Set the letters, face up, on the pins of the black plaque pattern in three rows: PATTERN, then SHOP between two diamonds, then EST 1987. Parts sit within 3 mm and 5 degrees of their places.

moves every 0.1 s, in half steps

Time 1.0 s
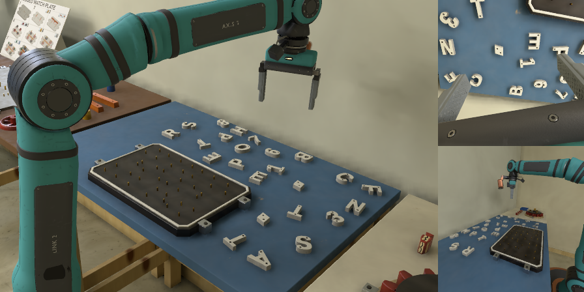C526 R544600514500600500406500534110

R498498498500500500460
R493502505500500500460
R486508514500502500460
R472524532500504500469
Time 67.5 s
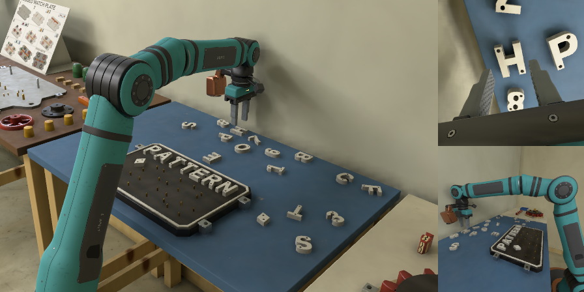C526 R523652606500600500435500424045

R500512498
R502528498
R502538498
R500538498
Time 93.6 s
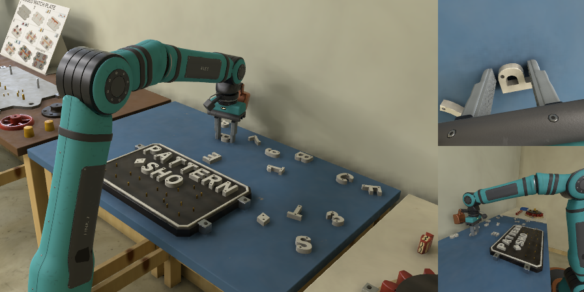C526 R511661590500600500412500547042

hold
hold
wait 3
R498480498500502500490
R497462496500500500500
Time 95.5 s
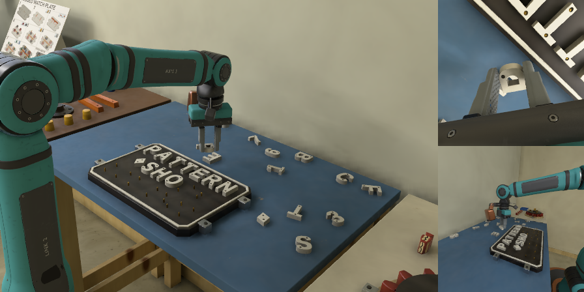C526 R498647541500600501404501472030

R461498366498440500500
R462498370498442500500
R465502380498448500500
R469510393498454500500
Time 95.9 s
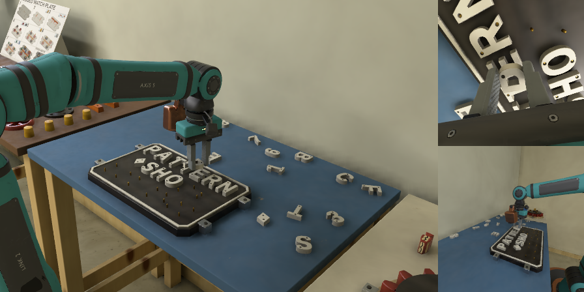C526 R492647520500600501418501443030

R477516420498466500500
R485516448498476500500
R492510473
R496504488
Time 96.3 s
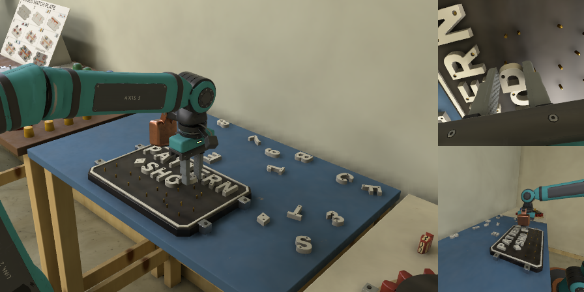C526 R488650506500600500432500427030

hold
hold
R500508498500498500500
R500518498500496500500
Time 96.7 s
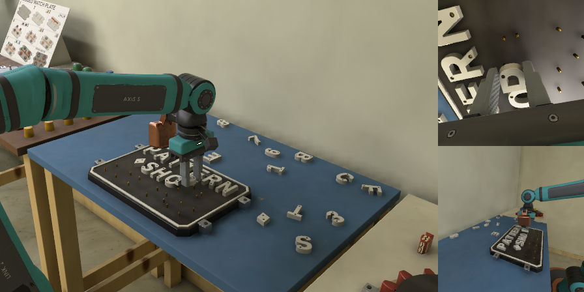C526 R488651506500600500432500427030

R500524498
R500524500
R500518500
R500510498502498500511
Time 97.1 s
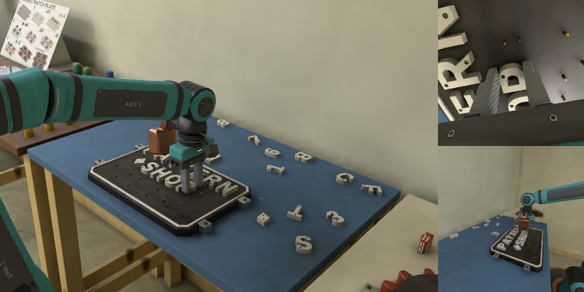C526 R488656506500600500433499426032

R500502498
hold
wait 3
R498484498
R500468498
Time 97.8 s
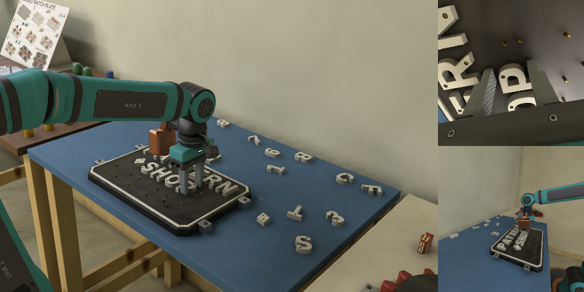C526 R488656506500600500434500425041

R509458493500502500500
R524460485500504500500
R549468471500508500500
R573478458500512500494
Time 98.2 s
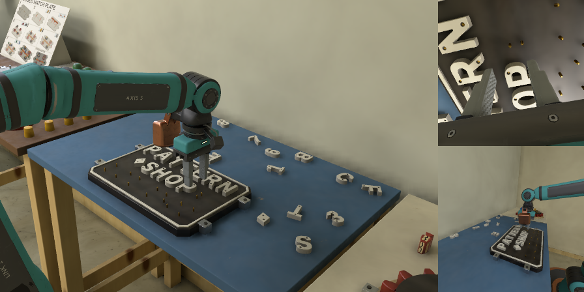C526 R492649504500600501432500426041

R595488445498516500500
R610494436498520498500
R620498431498520498500
R620500431500520498500
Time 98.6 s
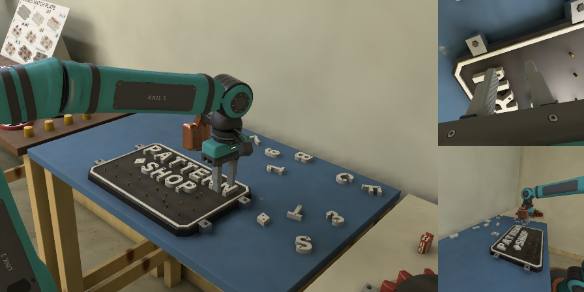C526 R511647493500600500425500434035

R610508436500518498500
R597516442500516498500
R571524456498512498500
R547526471498508498500
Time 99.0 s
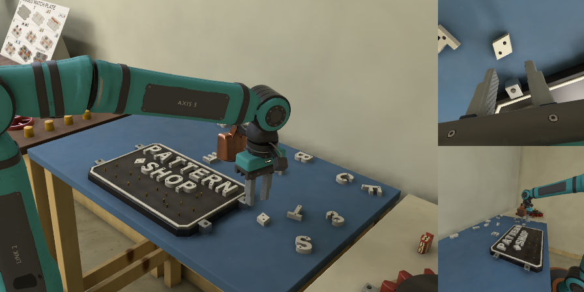C526 R529650483499600501418500442035

R522518485
hold
hold
R498498500
